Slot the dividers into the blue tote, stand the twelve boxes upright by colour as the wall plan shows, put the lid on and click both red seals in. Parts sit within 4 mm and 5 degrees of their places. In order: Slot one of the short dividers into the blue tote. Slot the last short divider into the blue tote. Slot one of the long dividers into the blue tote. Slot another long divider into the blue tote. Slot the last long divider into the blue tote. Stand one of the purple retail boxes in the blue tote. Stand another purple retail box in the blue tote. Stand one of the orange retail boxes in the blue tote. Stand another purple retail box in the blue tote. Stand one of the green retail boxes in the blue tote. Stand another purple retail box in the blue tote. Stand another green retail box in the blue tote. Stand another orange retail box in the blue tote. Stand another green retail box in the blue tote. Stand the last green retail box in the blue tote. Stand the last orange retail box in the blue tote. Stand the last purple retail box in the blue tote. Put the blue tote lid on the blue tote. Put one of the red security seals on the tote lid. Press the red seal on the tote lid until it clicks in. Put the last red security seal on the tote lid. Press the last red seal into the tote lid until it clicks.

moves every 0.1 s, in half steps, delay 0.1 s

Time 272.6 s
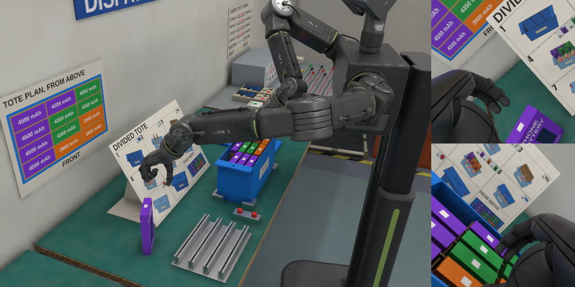C528 R543654567499600500407499536036t513514605i519563606m505564605r492534554l482532548e559559613 L464654479500600500595500468046t512490604i520431605m505431605r492466555l482467550e554590447

R461448604500488500500e558466630 L464538496499454502500e465520535
R455454615500486500500e563486643 L464536496499456502500e466522537
R454460620500488498500l500500501e572500645 L470532497499462502500e469522534
R456460617500486500500e577526650 L477526497500470502500
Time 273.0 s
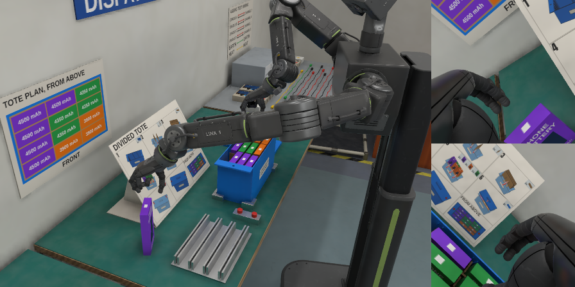C528 R536646584500600500404500529036t513514605i519563606m505564605r492534555l482533549e570555636 L458660478500600500600500492046t512490604i520431605m505431605r492466555l482467550e549593453

R456462617500486500500e582554653 L487516497500480502500
R456462617500486500500e585578648
R456464617500488500500e585592632 L500500502498496500500
R459466613502488500500e580584604
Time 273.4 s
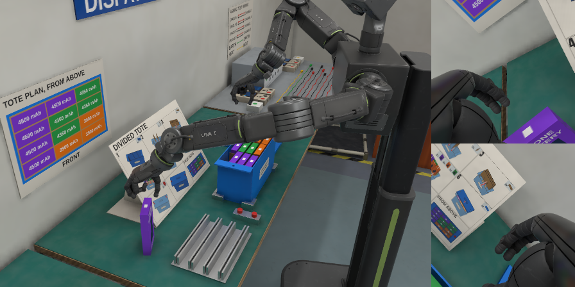C528 R528640603500600499402500521036t513514605i519563606m505564605r492534555l482532550e584565660 L456663478500600500600500501046t512490604i520431605m505431605r492466555l482467550e547594455

R464470599502490501500e567570575 L502498501
R471476579502492501500e549554550
R483484549
hold
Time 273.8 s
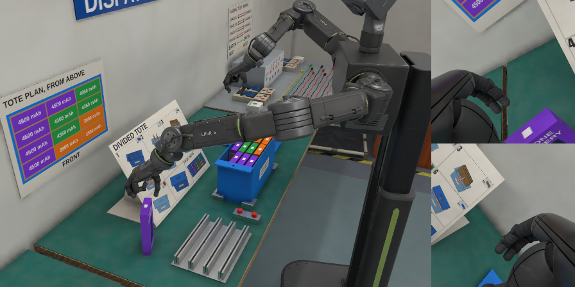C528 R522635617500600500401500516036t513514605i519563606m505564605r492534555l482532550e593575671 L455662478500600500600500501046t512490604i520431605m505431605r492466555l482467550e547594455

R499496506
hold
hold
hold
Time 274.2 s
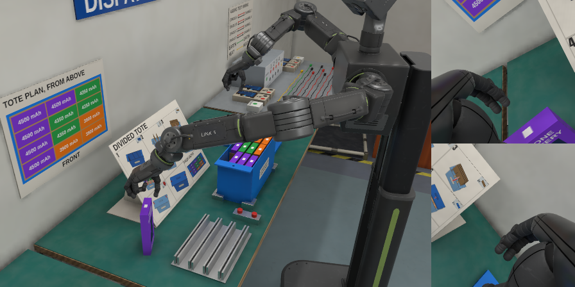C528 R522635618500600500401500516036t513514605i519563606m505564605r492534555l482532550e594575671 L455663478500600500600500501046t512490604i520431605m505431605r492466555l482467550e547594455

hold
L504500499
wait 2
L502528500t500494500i500505500m500505500
R504500499 L502554500
L502572500t500494500i500505500m500505500
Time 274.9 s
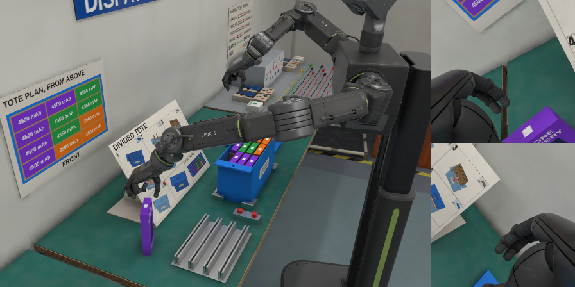C528 R522635618500600500401500516036t513514605i519563606m505564605r492534555l482532550e594575671 L456665478500600500600500501041t512487605i520434605m505433605r492466555l482467550e546596456

L502566500t500496500i500505500m500505500
R502498500 L504544501t500496500i500505500m500505500
L504522501t500496500i500504500m500505500
Lt500496500i500504500m500505500
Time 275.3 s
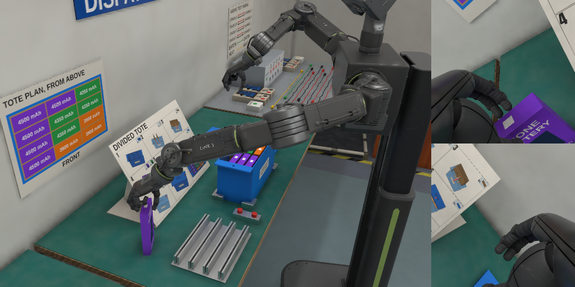C528 R522635617500600500401500516036t513514605i519563606m505564605r492534555l482532550e594575671 L455675478500600500600500501030t513482605i520440605m505439605r492466555l482467550e545600457

Lt500496500i500504500m500505500
Lt500495500i500504500m500505500
Lt500495500i500505500m500505500
Lt500495500i500504500m500502500
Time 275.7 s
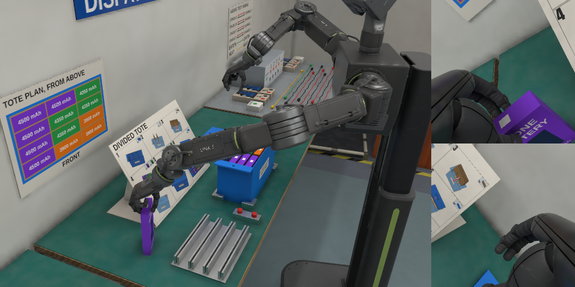C528 R522635617500600500401500516036t513514605i519563606m505564605r492534555l482532550e594575671 L456675477500600500600500501020t513478605i520444605m505445605r492466555l482467550e545600457

Lt500498500i499500500m500501500
Lt501491497i499503499m500504498r500500499l500500499
Lt501484495i499506498m500507497r500500497l500500498
Lt502480493i499509497m500510496
Li499509497l501500498
Li499510497r500500498l501499498
Lm499510496r500500498
Ll501501498
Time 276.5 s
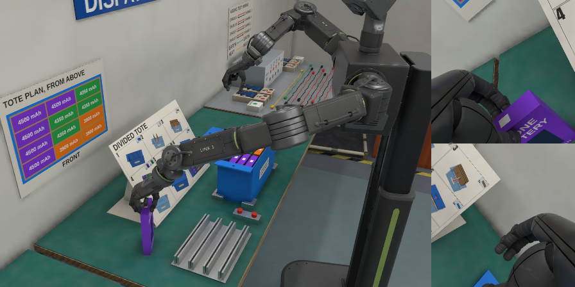C528 R522635617500600500401500516036t513514605i519563606m505564605r492534555l482532550e594575671 L455675477500600500600500501017t513475604i520446605m505446605r492466551l482466547e545600457

Ll501502499
hold
Lt502481493
hold
hold
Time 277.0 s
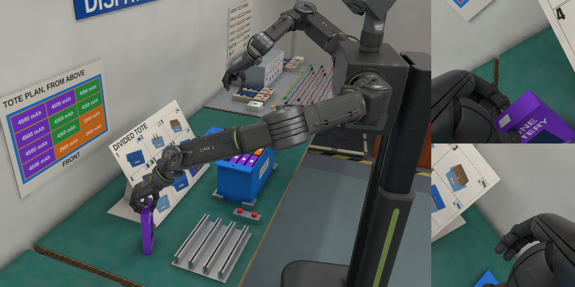C528 R522635617500600500401500516036t513514605i519563606m505564605r492534555l482532550e594575671 L455675477500600500600500501016t513475604i520446605m505446605r492466551l483468546e545600457

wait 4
L502482501
L502466501
L502442501
L505424503500502500500e506464490
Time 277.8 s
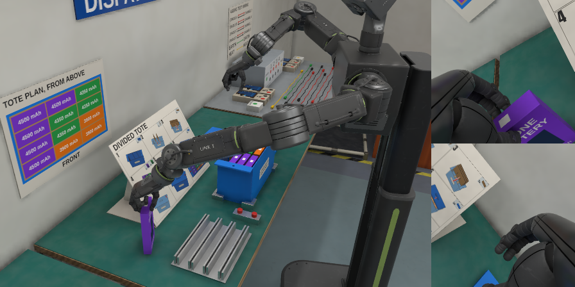C528 R522635617500600500401500516036t513514605i519563606m505564605r492534555l482532550e594575671 L455673477500600500600500501016t513475604i520446605m505446605r492466551l483468546e546599456

L513410513
L525404527500506500500
L545406549500510500500
L562410570501514498500
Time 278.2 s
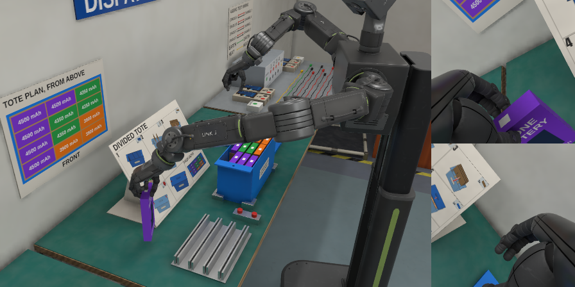C528 R522635617500600500401500516036t513514605i519563606m505564605r492534555l482532550e594575671 L457659480499600500600501499016t513475604i520446605m505446605r492466551l483468546e549591452

L571412584501516498500e528452479
L577414589501516498500
L577414591500516500500
L579416590500516500500
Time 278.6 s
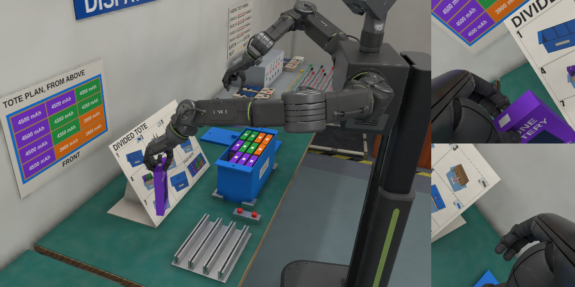C528 R522635617500600500401500516036t513514605i519563606m505564605r492534555l482532550e594575671 L468645493499600500600501491016t513475604i520446605m505446605r492466551l483468546e554584449

L582418594500518498500
L583426598500518498500
L588440600500518498500e501460514
L589456606501518498500
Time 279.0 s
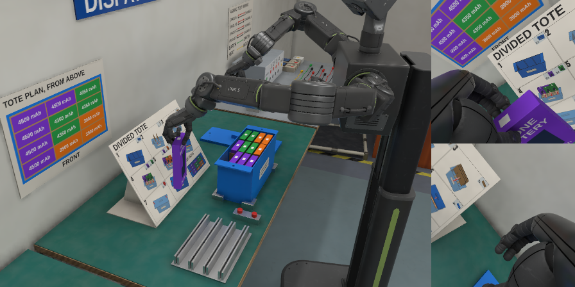C528 R522635617500600500401500516036t513514605i519563606m505564605r492534555l482532550e594575671 L481632508499600500598501482016t513475604i520446605m505446605r492466551l483468546e556578448

L594476609501518498500
L594492609501518498500
L594506611500518498500
L594516609500518498500e467478551
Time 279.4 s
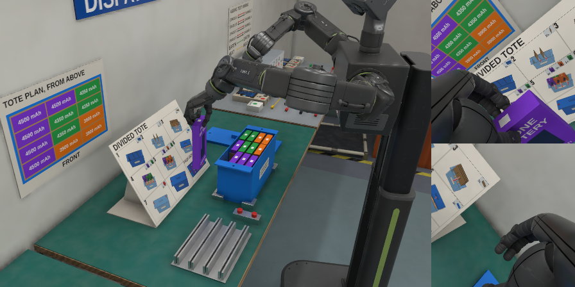C528 R522635618500600500401500516036t513514605i519563606m505564605r492534555l482532550e594575671 L495628525499600500596500472016t513475604i520446605m505446605r492466551l483468546e553574453

L593520607502516500500e465478560
L590520602502516500500e464480564
L579518588502514500500e467486561
L562514570
